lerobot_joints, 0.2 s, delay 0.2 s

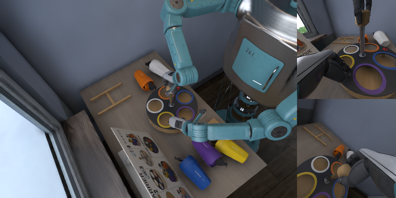R joints 105 17 -117 92 93 -102 167, 450 -174 219, 0 0 -100, -10 -100 0, 37, tips 15 20 124, 22 72 125, 4 72 125. L joints 44 1 -40 60 63 -63 -14, 479 -70 82, -37 -34 -87, -66 75 -1, 0, tips 14 -38 124, 21 -48 125, 5 -47 123. Torso joints 422. Base. Camera 768 298 1015, -21 -51 -83, -83 54 -12
{"right_j1.pos": 105.0, "right_j2.pos": 16.6, "right_j3.pos": -117.1, "right_j4.pos": 92.0, "right_j5.pos": 93.1, "right_j6.pos": -102.2, "right_j7.pos": 166.8, "right_grip.pos": 38, "right_thumb_x.pos": 14.8, "right_thumb_y.pos": 20.1, "right_thumb_z.pos": 124.5, "right_index_x.pos": 21.6, "right_index_y.pos": 72.0, "right_index_z.pos": 125.3, "right_middle_x.pos": 3.9, "right_middle_y.pos": 71.5, "right_middle_z.pos": 124.7, "left_j1.pos": 43.7, "left_j2.pos": 0.7, "left_j3.pos": -40.1, "left_j4.pos": 59.6, "left_j5.pos": 62.9, "left_j6.pos": -63.1, "left_j7.pos": -13.7, "left_grip.pos": 0, "left_thumb_x.pos": 14.0, "left_thumb_y.pos": -38.4, "left_thumb_z.pos": 124.0, "left_index_x.pos": 21.4, "left_index_y.pos": -47.7, "left_index_z.pos": 124.7, "left_middle_x.pos": 4.6, "left_middle_y.pos": -47.1, "left_middle_z.pos": 123.4, "t1.pos": 421.5, "forward.pos": 0.0, "left.pos": 0.0, "turn_left.pos": 0.0}

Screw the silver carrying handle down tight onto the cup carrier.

{"right_j1.pos": 104.9, "right_j2.pos": 16.5, "right_j3.pos": -117.1, "right_j4.pos": 91.8, "right_j5.pos": 93.0, "right_j6.pos": -102.1, "right_j7.pos": 166.5, "right_grip.pos": 55, "right_thumb_x.pos": 14.7, "right_thumb_y.pos": 10.1, "right_thumb_z.pos": 123.5, "right_index_x.pos": 21.7, "right_index_y.pos": 80.4, "right_index_z.pos": 125.3, "right_middle_x.pos": 3.8, "right_middle_y.pos": 81.2, "right_middle_z.pos": 124.7, "left_j1.pos": 43.5, "left_j2.pos": 0.6, "left_j3.pos": -40.1, "left_j4.pos": 59.1, "left_j5.pos": 62.9, "left_j6.pos": -63.0, "left_j7.pos": -14.0, "left_grip.pos": 0, "left_thumb_x.pos": 14.3, "left_thumb_y.pos": -42.4, "left_thumb_z.pos": 122.9, "left_index_x.pos": 22.3, "left_index_y.pos": -49.8, "left_index_z.pos": 124.7, "left_middle_x.pos": 3.9, "left_middle_y.pos": -49.0, "left_middle_z.pos": 124.8, "t1.pos": 421.3, "forward.pos": 0.0, "left.pos": -0.1, "turn_left.pos": 0.0}
